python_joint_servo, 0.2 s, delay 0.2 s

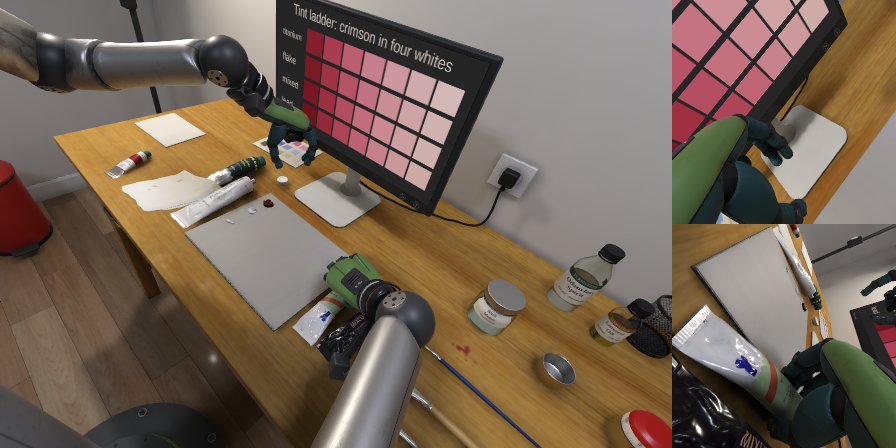R joints 37 18 -51 68 87 -53 -101, 562 14 17, 38 30 -87, -34 92 18, 25, tips 12 27 124, 21 66 124, 5 68 125, -12 69 122, -28 65 109. L joints 26 49 -34 113 30 -72 40, 543 268 158, 6 2 -100, -100 3 -6, 44, tips 15 -17 124, 24 -76 125, 7 -76 126, -10 -40 66, -22 -40 59. Camera 324 -261 520, 41 61 -68, 89 -44 13
right.servo_j([0.640, 0.309, -0.886, 1.193, 1.512, -0.924, -1.769])
right.gripper.move(0.025)
right.move_thumb(0.012, 0.027, 0.124)
right.move_index(0.021, 0.066, 0.124)
right.move_middle(0.005, 0.068, 0.125)
right.move_ring(-0.012, 0.069, 0.122)
right.move_little(-0.028, 0.065, 0.109)
left.servo_j([0.452, 0.851, -0.586, 1.979, 0.517, -1.252, 0.692])
left.gripper.move(0.044)
left.move_thumb(0.015, -0.017, 0.124)
left.move_index(0.024, -0.076, 0.125)
left.move_middle(0.007, -0.076, 0.126)
left.move_ring(-0.010, -0.040, 0.066)
left.move_little(-0.022, -0.040, 0.059)

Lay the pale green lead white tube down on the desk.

right.servo_j([0.639, 0.308, -0.886, 1.189, 1.513, -0.924, -1.772])
right.gripper.move(0.029)
right.move_thumb(0.012, 0.024, 0.124)
right.move_index(0.021, 0.067, 0.124)
right.move_middle(0.005, 0.070, 0.125)
right.move_ring(-0.012, 0.071, 0.122)
right.move_little(-0.028, 0.067, 0.109)
left.move_little(-0.021, -0.039, 0.059)
